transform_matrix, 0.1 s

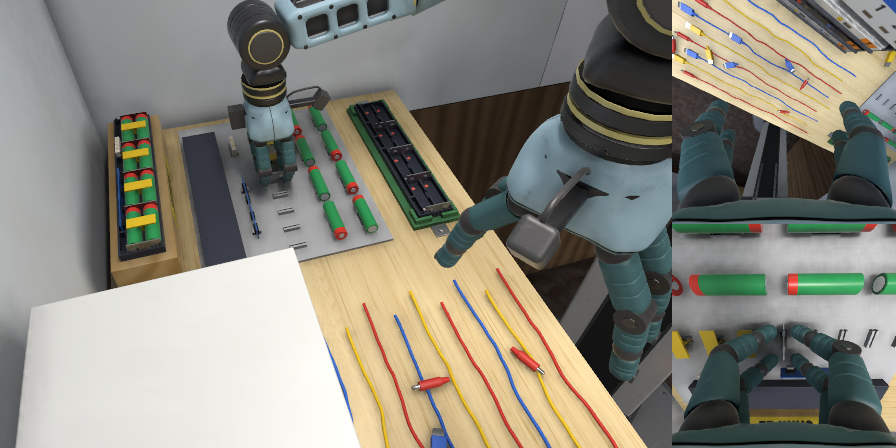R 326 -532 30, 0 0 -100, 50 87 0, 13, tips 19 -15 131, 19 15 131, -19 15 131, -19 -15 131. L 457 -84 268, 0 0 -100, 0 -100 0, 112, tips 19 66 131, 19 -66 131, -19 -66 131, -19 66 131. Base. Camera 716 -43 561, -51 -46 -73, -68 73 0
right matrix: -0.869 0.496 -0.001 0.326 0.496 0.869 0.002 -0.532 0.002 0.001 -1.000 0.030; gripper: 0.013; thumb: 0.019 -0.015 0.131; index: 0.019 0.015 0.131; middle: -0.019 0.015 0.131; ring: -0.019 -0.015 0.131
left matrix: 1.000 0.000 -0.002 0.457 0.000 -1.000 0.002 -0.084 -0.002 -0.002 -1.000 0.268; gripper: 0.112; thumb: 0.019 0.066 0.131; index: 0.019 -0.066 0.131; middle: -0.019 -0.066 0.131; ring: -0.019 0.066 0.131
base: 0.000 0.000 0.000

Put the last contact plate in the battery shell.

right matrix: -0.869 0.495 0.000 0.326 0.495 0.869 0.000 -0.533 0.000 0.000 -1.000 0.027; gripper: 0.006; thumb: 0.019 -0.011 0.131; index: 0.019 0.011 0.131; middle: -0.019 0.010 0.131; ring: -0.019 -0.010 0.131
